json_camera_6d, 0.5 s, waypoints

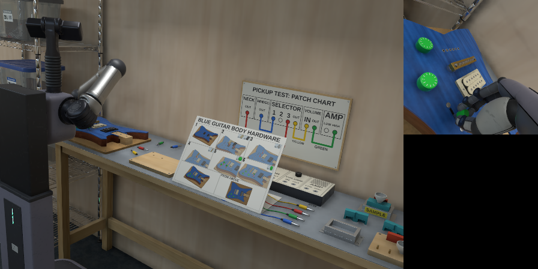R -603 -48 2021, -8 96 28, 38 -23 89, 4, tips 13 30 104, 21 45 106, 6 46 105, -8 35 50. Base. Camera 655, 8 -96 -28
{"arm": {"position": [-0.603, -0.048, 2.021], "rotation": [-0.920, -0.179, 0.349, 0.384, -0.231, 0.894], "gripper": 0.004, "thumb": [0.013, 0.030, 0.104], "index": [0.021, 0.045, 0.106], "middle": [0.006, 0.046, 0.105], "ring": [-0.008, 0.035, 0.050]}, "base": [0.000, 0.000, 0.000]}

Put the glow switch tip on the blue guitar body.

{"arm": {"position": [-0.604, -0.046, 2.021], "rotation": [-0.920, -0.176, 0.350, 0.384, -0.232, 0.894], "gripper": 0.000, "thumb": [0.013, 0.034, 0.103], "index": [0.020, 0.042, 0.105], "middle": [0.006, 0.045, 0.104], "ring": [-0.008, 0.035, 0.050]}, "base": [0.000, 0.000, 0.000]}
